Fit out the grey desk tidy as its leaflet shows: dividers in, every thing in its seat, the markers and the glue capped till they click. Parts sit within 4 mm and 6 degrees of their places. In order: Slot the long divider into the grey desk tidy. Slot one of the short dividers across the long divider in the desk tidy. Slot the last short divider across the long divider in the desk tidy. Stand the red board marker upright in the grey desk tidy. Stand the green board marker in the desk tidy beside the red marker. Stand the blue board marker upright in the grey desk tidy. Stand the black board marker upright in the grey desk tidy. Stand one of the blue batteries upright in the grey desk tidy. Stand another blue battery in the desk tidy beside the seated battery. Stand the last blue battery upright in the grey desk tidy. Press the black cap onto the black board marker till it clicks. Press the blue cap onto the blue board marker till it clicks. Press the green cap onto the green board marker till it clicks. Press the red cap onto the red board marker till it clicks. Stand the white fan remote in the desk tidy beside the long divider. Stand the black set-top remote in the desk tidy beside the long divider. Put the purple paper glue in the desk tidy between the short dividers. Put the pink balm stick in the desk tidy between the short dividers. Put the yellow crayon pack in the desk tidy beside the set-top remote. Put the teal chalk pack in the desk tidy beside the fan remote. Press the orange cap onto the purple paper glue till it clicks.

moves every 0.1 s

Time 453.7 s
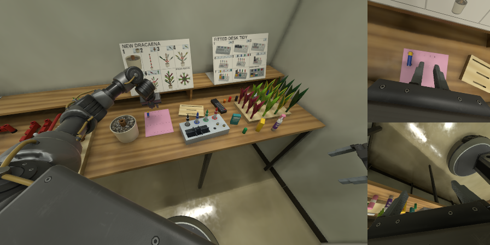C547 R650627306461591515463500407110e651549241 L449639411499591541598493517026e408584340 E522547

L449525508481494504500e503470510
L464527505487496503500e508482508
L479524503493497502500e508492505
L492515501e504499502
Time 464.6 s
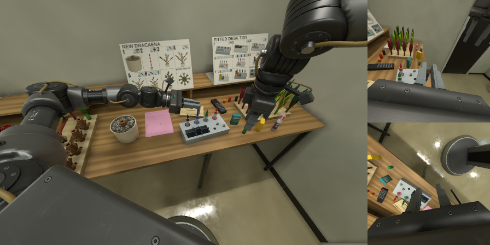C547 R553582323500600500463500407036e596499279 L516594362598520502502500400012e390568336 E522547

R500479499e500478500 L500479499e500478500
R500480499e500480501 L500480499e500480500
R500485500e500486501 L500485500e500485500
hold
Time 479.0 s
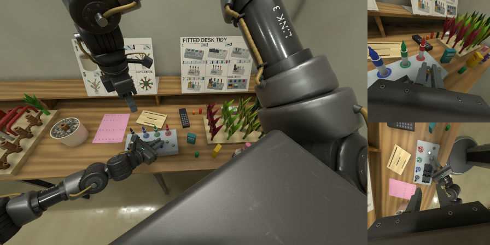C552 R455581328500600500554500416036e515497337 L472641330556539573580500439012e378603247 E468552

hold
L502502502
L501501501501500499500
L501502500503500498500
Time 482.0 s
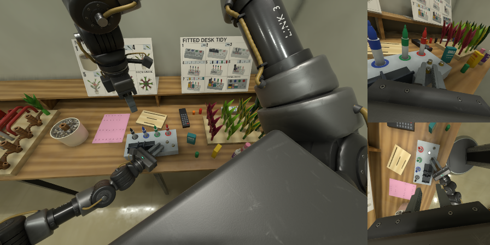C552 R455581328500600500554500416036e515497337 L471649328559520578580500439015e383615237 E468552

hold
R503501502 L500499500
R510506509500499501500 L500496500
R519512519499498501495 L500488500499500501500
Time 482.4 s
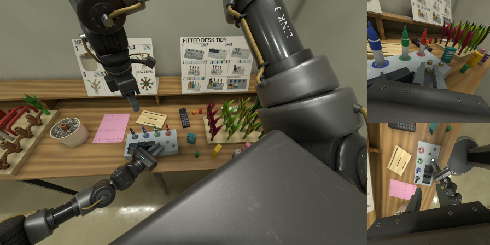C552 R457582331499600500554500416036e517497339 L471648329559520578580500439018e383615237 E468552

R530518530499498502500 L497472500
R537522537499498502493 L491458498
R542524540499497502500e544516523 L478454492500500499500
R543525540499497502500e545516520 L464458486
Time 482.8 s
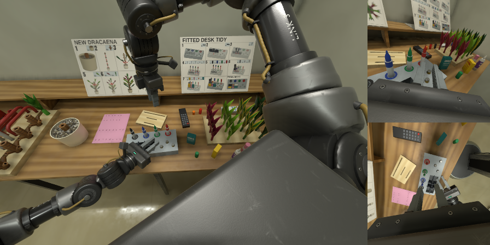C552 R469590343497600498557500418029e531503348 L466635327559521578580500440018e375607236 E468552

R543524540499497502500 L452467482
R543525541499497502500 L447475479
R544525541500497501500 L444482478e466466459
R544525541501498501500 L444485478e471466458
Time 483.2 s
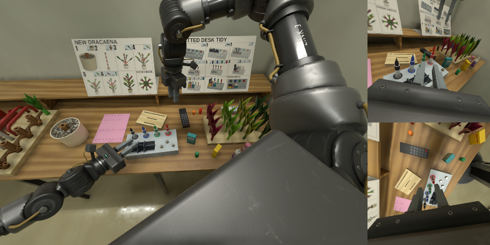C552 R489601362494600497561501420029e549511355 L443623318559521578580499440018e360594222 E468552

R544525540501498501500 L442487477e475467455
R544525539500498501500 L443488476e480470453
R545524540500497501500e535526506 L445488477e485472456
R545524540501497501500 L453490480e490476463
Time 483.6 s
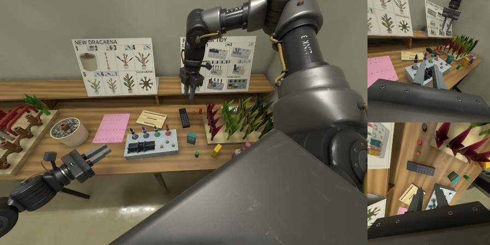C552 R505610376493600496563502422029e564520358 L423619309559521578580499440018e352581204 E468552

R547526539e530527503 L464493485
R546527537501498500500e525526502 L477496491500500501500
R548529534e522525501 L488498496
R547532529500498499500e519528501
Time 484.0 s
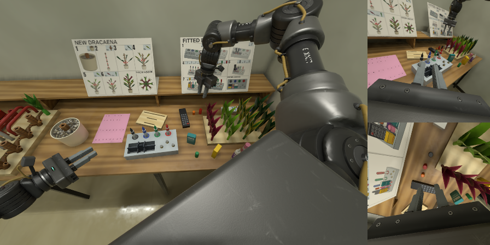C552 R526623393493600496565502424029e575531359 L412617305559521578580500440018e350576196 E468552

R544538521500498499500 L500500500
R537542513500498499500e513533501
R525538506500499499500e507528501
R513530502500499499500
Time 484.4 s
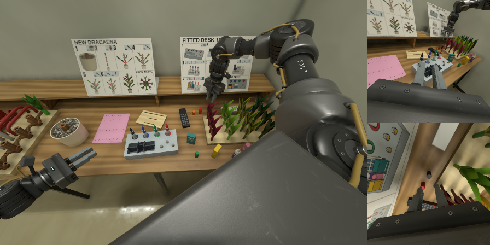C552 R539638398494600495567500426029e580543359 L412616305559521578580500440018e350576196 E468552

R505522500
R501519499
R499520500
R500523500
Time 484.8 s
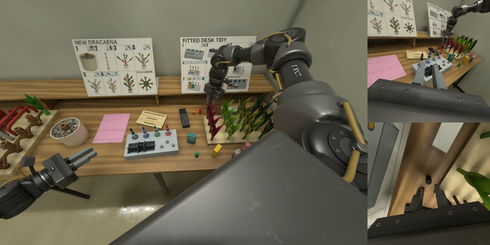C552 R540647398495600495567500426029e579548360 L412617305559521578580500440018e350576196 E468552

R500521500
R500515500
R499507500
hold
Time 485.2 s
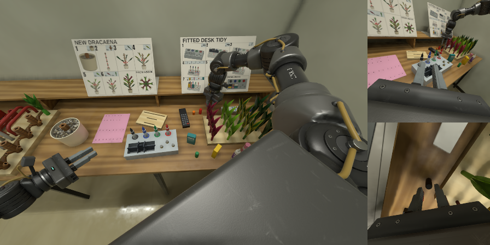C552 R540652398495600495567500426029e578552360 L412617305559521578580500440018e350576196 E468552

hold
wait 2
R500501500
R500504500
R500506500
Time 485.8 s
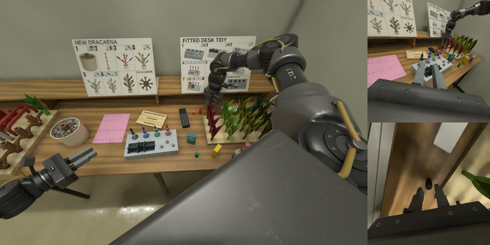C552 R540653398495600495567500426029e578552360 L412617305559521578580500440018e350576196 E468552

R500506500
R500506500
R500506500
R501506499
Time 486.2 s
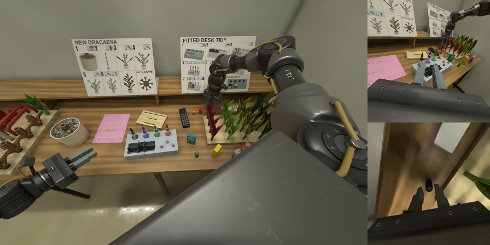C552 R539656398495600496567500426029e577554360 L412617305559521578580500440018e350576196 E468552

R501506500
R500506500
R500506500
R500506500
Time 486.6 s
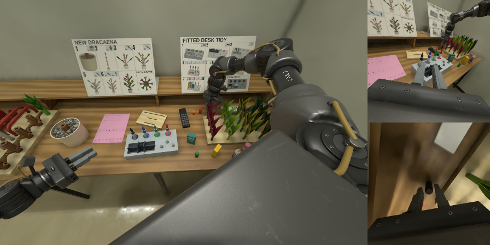C552 R540658398495600496567500426029e576555360 L412617305559521578580500440018e350576196 E468552

R500506500
R500506500
R500506500
R500505500
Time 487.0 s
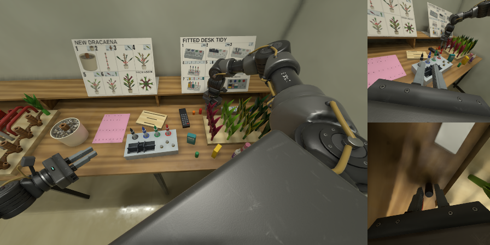C552 R540661398495600496567500426029e576557360 L412617305559521578580500440018e350576196 E468552

hold
hold
hold
R500500499500500500471
R500498499
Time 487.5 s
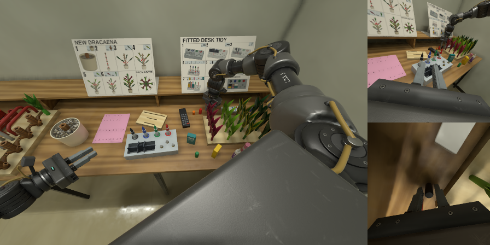C552 R540661398495600496567500426029e575557360 L412617305559521578580500440018e350576196 E468552

R500489500
R500478500
R500468500
R500463499
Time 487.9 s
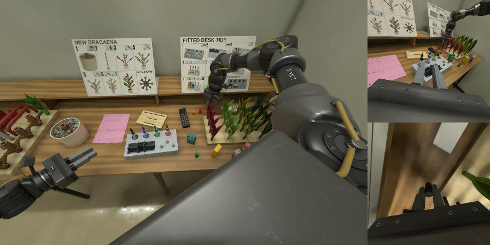C552 R540652398495600496567501426018e578553360 L412617305559521578580500440018e350576196 E468552

R500458500e506473497
R499456500e505472497
R491457500e501475498
R480461498
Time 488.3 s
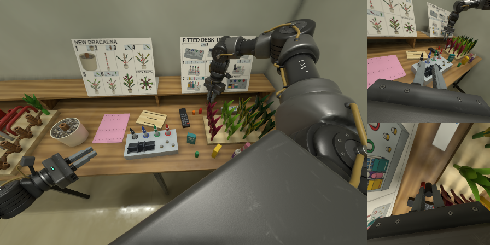C552 R537634398494600496567501426018e580543359 L412616305559521578580500440018e350576196 E468552

R463469493500498501500
R450478486500497501500
R442485479500497501500
R440489475500497501500
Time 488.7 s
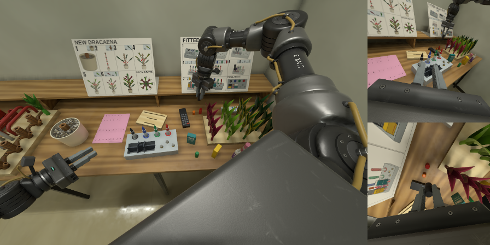C552 R518626391493600496570502428018e572538360 L412617305559521578580500440018e350576196 E468552

R440492471499497501500e465493505
R441493469499497501500
R441493469499497501500
R441494468499496501500
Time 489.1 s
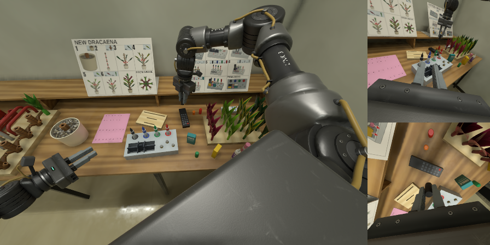C552 R494623379493600495573502431018e556536362 L412616305559521578580500440018e350576196 E468552

R442493467
R442493467499497500500e450495496
R442493467500497500500e448494493
R442493467500497500500e444495489
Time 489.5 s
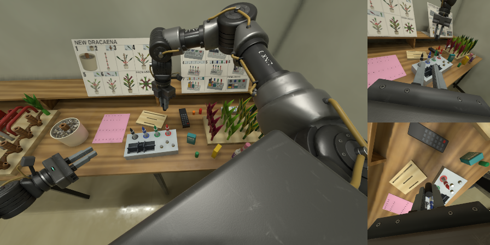C552 R474621367493600494575501434018e536534361 L412616305559521578580500440018e350576196 E468552

R442493467500497500500e444493485
R443494467500497499500e441489479
R444495467500497499500e443492476
R444497467e444497473
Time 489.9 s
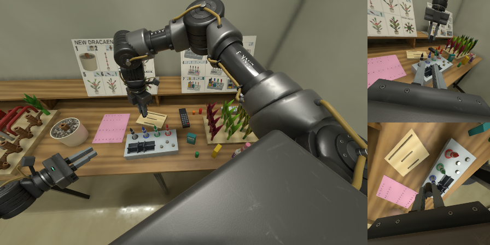C552 R448618352495600494578500438018e513531353 L412616305559521578580500440018e350576196 E468552

R450505470501498500500
R459513476501498499500
R473519484
R486520492
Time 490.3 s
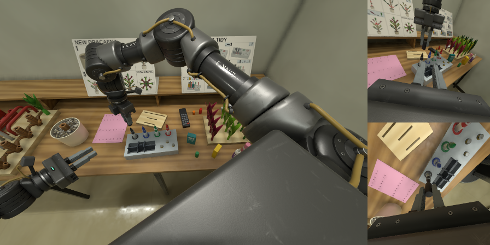C552 R434622344497600494579499439018e495534343 L413616305559521578580500440018e351576196 E468552

R496514497
hold
hold
hold
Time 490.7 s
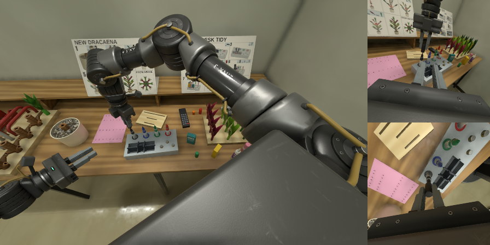C552 R432626343496600494579500439018e494537342 L412616305559521578580500440018e350576196 E468552

hold
R500506500
R500512500
R500515500
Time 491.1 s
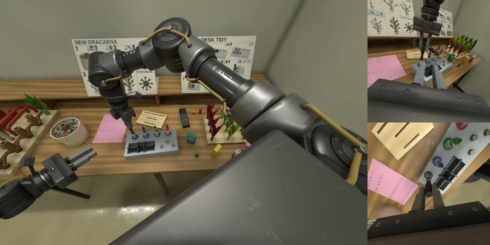C552 R432629343496600494579500439018e493539342 L412616305559521578580500440018e350576196 E468552

R500514500
R500513500
R500511500
R500509500
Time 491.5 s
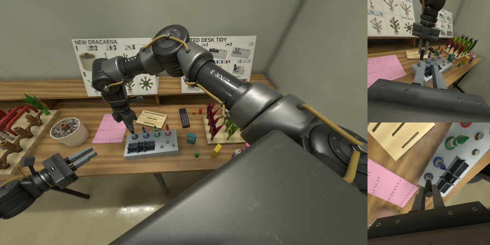C552 R432634343496600494579500439018e493542342 L412616305559521578580500440018e350576196 E468552

R501509499
R501511500
R501514500500499500500
R500514501
